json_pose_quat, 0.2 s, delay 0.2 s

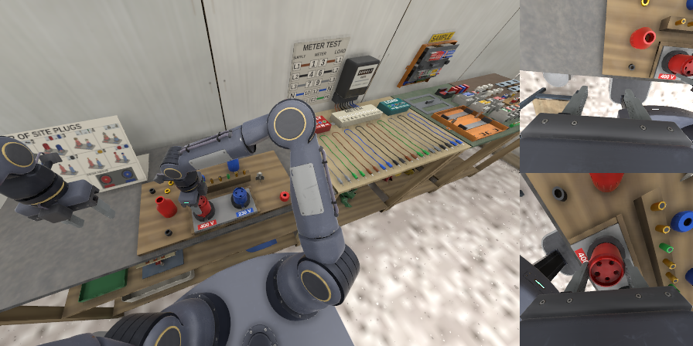R 408 78 109, 0 0 -100, 95 -33 0, 58. L 368 318 249, 0 0 -100, 0 -100 0, 63. Base. Camera 44 -24 678, 58 -21 -78, -34 -94 0
{"right": {"position": [0.408, 0.078, 0.109], "rotation": [0.000, 0.815, 0.580, 0.001], "gripper": 0.058}, "left": {"position": [0.368, 0.318, 0.249], "rotation": [0.001, 1.000, 0.001, 0.002], "gripper": 0.063}, "base": [0.000, 0.000, 0.000]}

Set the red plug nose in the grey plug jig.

{"right": {"position": [0.407, 0.078, 0.106], "rotation": [0.000, 0.814, 0.580, 0.001], "gripper": 0.048}}
